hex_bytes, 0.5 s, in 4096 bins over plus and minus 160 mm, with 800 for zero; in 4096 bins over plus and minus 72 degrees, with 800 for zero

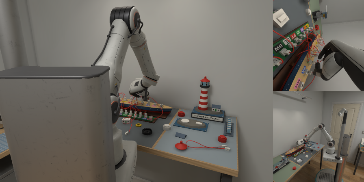R 27 426 1262, 30 68 66, -89 -4 45, 6, tips 25 47 154, 25 87 157, 9 61 105, -14 57 93, -30 55 85. Base. Camera 534, -1 29 96, 100 2 0

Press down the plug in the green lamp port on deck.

7CF7F292F800800800F40800800800800800800800800800800800800800800800800800800
